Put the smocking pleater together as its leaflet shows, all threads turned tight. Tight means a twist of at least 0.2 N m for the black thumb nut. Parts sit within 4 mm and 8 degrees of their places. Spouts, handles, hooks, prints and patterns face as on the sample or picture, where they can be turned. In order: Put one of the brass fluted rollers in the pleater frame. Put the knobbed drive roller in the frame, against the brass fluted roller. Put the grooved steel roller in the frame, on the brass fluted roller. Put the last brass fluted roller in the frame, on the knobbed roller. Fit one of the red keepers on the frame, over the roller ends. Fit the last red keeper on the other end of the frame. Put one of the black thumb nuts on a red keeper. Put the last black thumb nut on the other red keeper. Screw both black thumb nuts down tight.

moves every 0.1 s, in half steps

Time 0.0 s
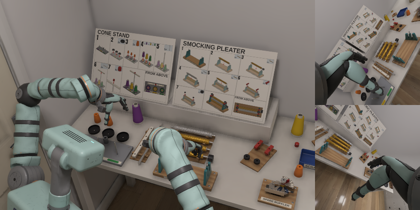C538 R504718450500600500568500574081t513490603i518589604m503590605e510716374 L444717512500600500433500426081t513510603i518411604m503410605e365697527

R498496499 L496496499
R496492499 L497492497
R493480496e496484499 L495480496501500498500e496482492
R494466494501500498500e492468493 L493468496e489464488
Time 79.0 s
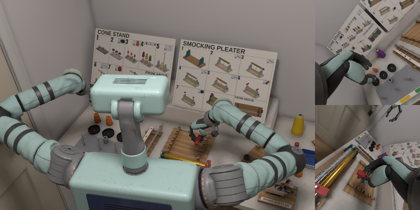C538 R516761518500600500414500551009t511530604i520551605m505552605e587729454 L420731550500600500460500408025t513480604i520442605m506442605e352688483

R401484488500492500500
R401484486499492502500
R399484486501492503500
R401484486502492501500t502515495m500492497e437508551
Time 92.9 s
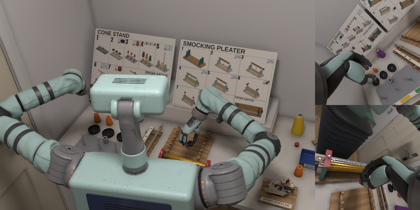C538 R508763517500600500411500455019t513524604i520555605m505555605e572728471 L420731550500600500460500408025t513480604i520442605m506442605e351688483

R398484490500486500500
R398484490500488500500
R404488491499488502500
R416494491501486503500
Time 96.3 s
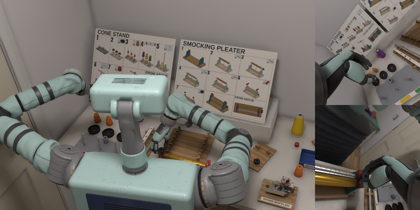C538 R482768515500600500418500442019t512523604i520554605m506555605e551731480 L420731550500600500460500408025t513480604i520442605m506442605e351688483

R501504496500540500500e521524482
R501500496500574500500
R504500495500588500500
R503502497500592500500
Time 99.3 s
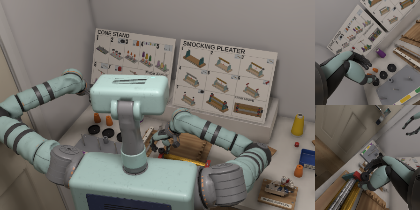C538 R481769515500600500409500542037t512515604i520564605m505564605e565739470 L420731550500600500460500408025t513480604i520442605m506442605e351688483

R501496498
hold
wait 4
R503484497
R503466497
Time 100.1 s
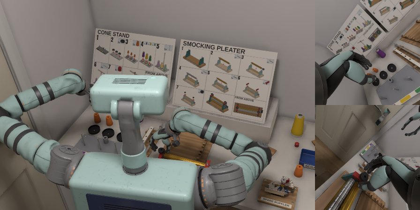C538 R482766515500600500409500542038t512514604i520565605m505564605e565738470 L420731550500600500460500408025t513480604i520442605m506442605e352688483

R511450497500496500500
R526440498500488500500
R554454497500484500500
R585486497500486500500
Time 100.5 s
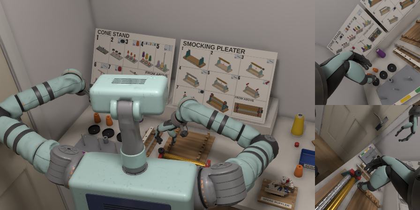C538 R490757514500600500406500534038t512514604i520565605m505564605e570730470 L420731550500600500460500408025t513480604i520442605m506442605e352688483

R606506497500486500500e559504448
R613512497498486499500e554506444
R611516497498488499500
R609518496500486500500
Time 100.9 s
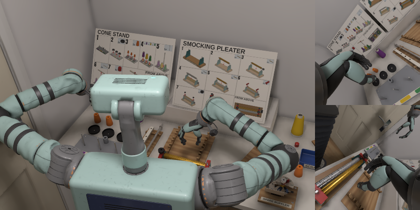C538 R514760514499600500403499524038t512514604i520565605m505564605e583731458 L420731550500600500460500408025t513480604i520442605m506442605e351688483

R609518496500486500500
R608516498500486500500
R608516498499484497500
R608516498499484497500
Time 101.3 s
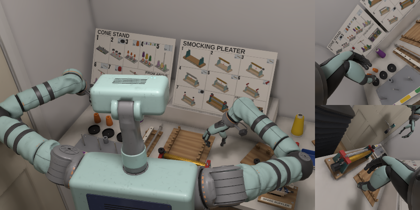C538 R538764513499600500401499513038t512514604i520565605m505564605e590729448 L420731550500600500460500408025t513480604i520442605m506442605e351688483

R608518498501486498500
R608518498501486498500
R609518496499486497500
R608518498498488499500
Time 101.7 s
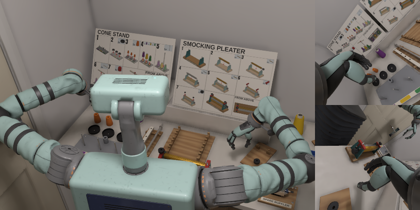C538 R562769513499600500400499502038t512514604i520565605m505564605e594727444 L420731550500600500460500408025t513480604i520442605m506442605e351688483

R597528498501486498500
R583542498501482498500
R556548497499486497500
R521546499499492497500
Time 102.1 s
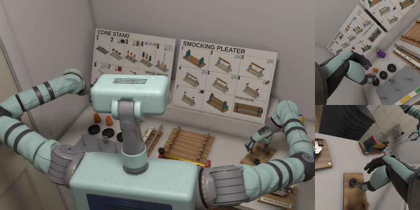C538 R578778513499600500400499492038t512514604i520565605m505564605e592728446 L420731550500600500460500408025t513480604i520442605m506442605e351688483

R503532499
R499516497
R499504497501500498500
hold
hold
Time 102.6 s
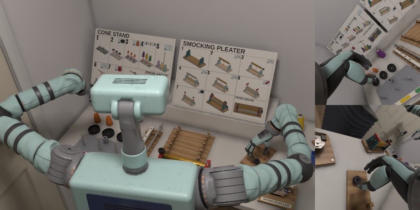C538 R578782513500600500400500491038t512514604i520565605m505564605e591731447 L420731550500600500460500408025t513480604i520442605m506442605e351688483

hold
hold
R496496499
hold
hold
R499498497
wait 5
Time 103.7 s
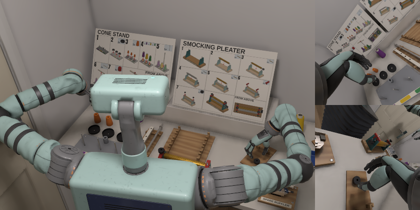C538 R577782513500600500400500491038t512514604i520565605m505564605e591731447 L420731550500600500460500408025t513480604i520442605m506442605e351688483

R499512497
R500528500
R500534500
R501532498501498498500
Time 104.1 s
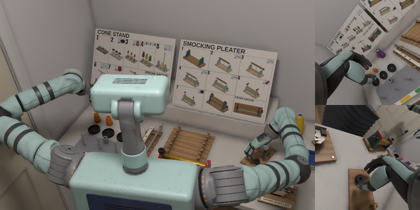C538 R577787513499600499400499491038t512514604i520565605m505564605e589733448 L420731550500600500460500408025t513480604i520442605m506442605e351688483

R499528497
R499522497
R499510497
hold
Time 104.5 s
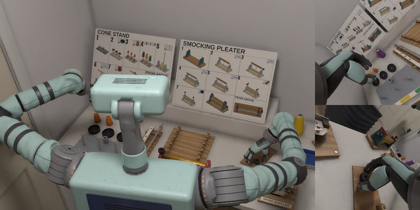C538 R577793513500600500401500490038t512514604i520565605m505564605e587736449 L420731550500600500460500408025t513480604i520442605m506442605e351688483

hold
Rt500506500i500495500m501496500 L519504487500514500500t500505500i500494500m500494500
L540512475500528500500t500507500i500493500m500493500
Rm500496500 L557520466500540500500t500506500
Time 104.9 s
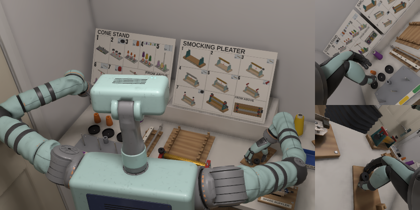C538 R577793513500600500401500490031t512518605i520561605m506562605e587736449 L425732547500600500451500413032t513483605i520438605m506438605e352690484

Rt500505500i500495500m500496500 L569524457500550500500
Rt500504500i500495500m500496500 L576526456501554498500
Rt500504500m500496500 L576528456501554498500
R499498497t500504500i500495500m500496500 L576528454500554500500
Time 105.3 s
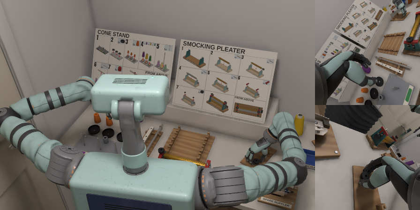C538 R577793513500600500401500490022t512522605i520557605m506557605e587736449 L441739538500600501421501438038t513486604i520435605m506435605e356696491

Rt500499500i500501500m500496500 L576526454498556499500
Rt500503499i500499500m500499500 L576526456498556499500
R501494498t501509498i499497499m500498499 L578528456500554500500
R501476498t501514496i499494498m500497498 L576528454500554500500
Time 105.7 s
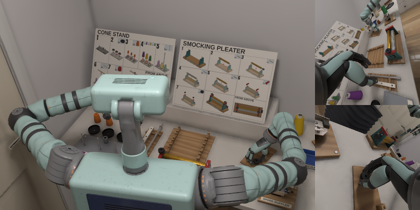C538 R577792513500600500401500490021t513522605i520556605m506556605e587736449 L458745528500600500403500476038t513486604i520435605m506435605e366705500

R499452497t501510498i499496499 L576528454501554498500
R499430497502494501500i499495499m500495499 L579530452501548498500
R493416496502486501500t501509498i499494499 L579530452500544500500
R465418486499478502500t501511497i499493498m500494498 L564528460500546500500
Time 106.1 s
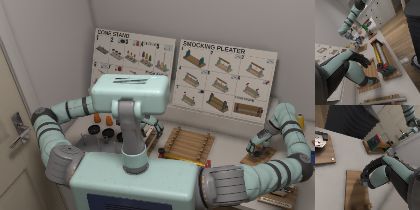C538 R577779513501600501401501485020t513524604i520556605m506556605e591729447 L475752518500600500401500514038t513486604i520435605m506435605e381714509

R434430476497472501500t501513496i499493498 L545528471500548500500
R413448469500474500500 L522530484501536498500
R403460464500478500500 L506528494501522498500
R395470461499480502500m499494498 L497516497
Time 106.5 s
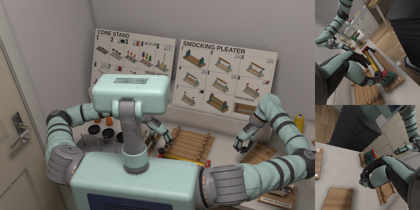C538 R560767507501600501406501467019t513524604i520555605m506556605e593725446 L482759514500600500409500541038t513486604i520435605m506435605e390720511

R395474461499480502500 L496504499500502500500
R397476462497480501500 L498498499
R397478462497480503500
R402482465499480504500e475516532
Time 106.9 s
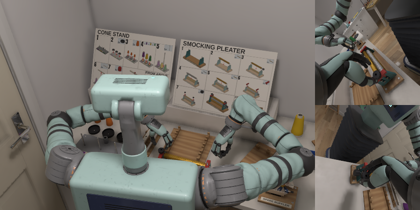C538 R538763499501600500412501453019t513524604i520555605m505556605e591726450 L482760514500600500409500542038t513486604i520435605m506435605e391721511

R413488469499482502500e472518533
R444506479499484502500
R474520489499488502500
R491518495
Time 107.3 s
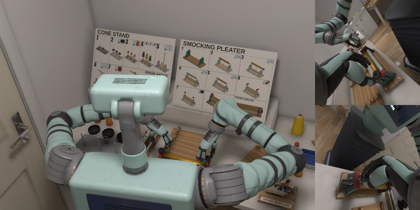C538 R525764495500600500418500442019t513524604i520555605m505556605e587729454 L481760514500600500409500542038t513486604i520435605m506435605e390721511

R499508497
R501502498
hold
Rt500512496
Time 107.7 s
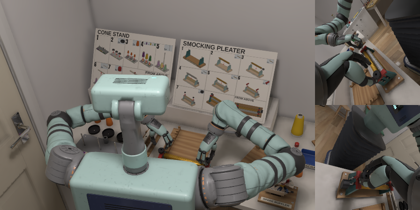C538 R525765495500600500418500442019t513524604i520555605m505556605e586730454 L482760514500600500409500542038t513486604i520435605m506435605e390721511

hold
hold
hold
hold
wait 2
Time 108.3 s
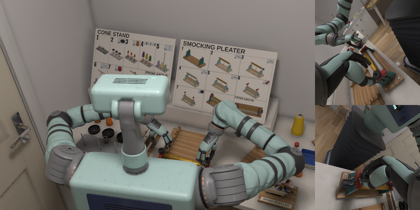C538 R525765495500600500418500442019t512524604i520555605m505556605e586730454 L482760514500600500409500542038t513486604i520435605m506435605e390721511

R499502497500498500500
R499506497
R501508498
R501508498503500499500
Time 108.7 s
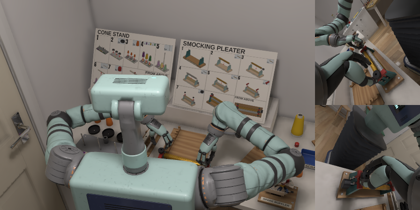C538 R525767495500600500419500441019t512524604i520555605m505556605e586731454 L482760514500600500409500542038t513486604i520435605m506435605e390721511

hold
hold
R499490497
R499482497
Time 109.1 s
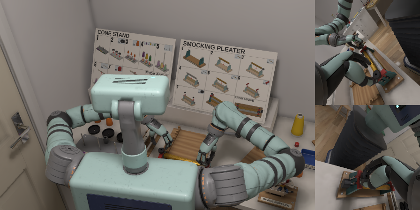C538 R525766495500600501419501441019t512524604i520555605m505556605e586731454 L482760514500600500409500542038t513486604i520435605m506435605e390721511

hold
hold
R499496497
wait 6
R498502499
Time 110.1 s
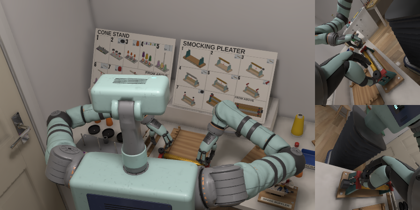C538 R525765495500600501419501441019t512524604i520555605m505556605e586730454 L482760514500600500409500542038t513486604i520435605m506435605e390721511

R498508499497500501500
R498510499
R500508500
hold
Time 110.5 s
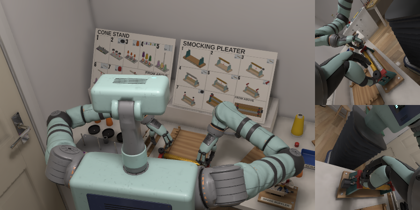C538 R525768495499600499419499441019t512524604i520555605m505556605e586731454 L482760514500600500409500542038t513486604i520435605m506435605e390721511

hold
R499490497
R499482497
hold
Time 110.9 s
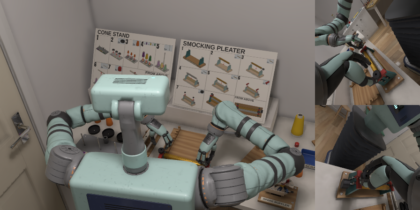C538 R525766495500600499419499441019t512524604i520555605m505556605e586730454 L482760514500600500409500542038t513486604i520435605m506435605e390721511

hold
R499496497
hold
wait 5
R501502498501502498500
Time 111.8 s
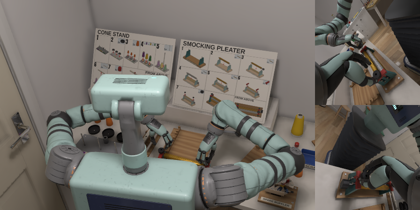C538 R525766495500600500419500442019t512524604i520555605m505556605e586730454 L482760514500600500409500542038t513486604i520435605m506435605e390721511

R501508498
R501508498t500512497i499493498
R499506497502500501500
R499504497
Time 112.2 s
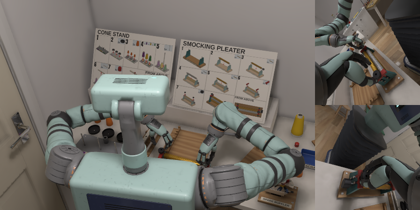C538 R525768495500600500418500442019t511524604i520554605m505556605e586731454 L482760514500600500409500542038t513486604i520435605m506435605e390721511

hold
hold
hold
R499502497
R499506497500506500500
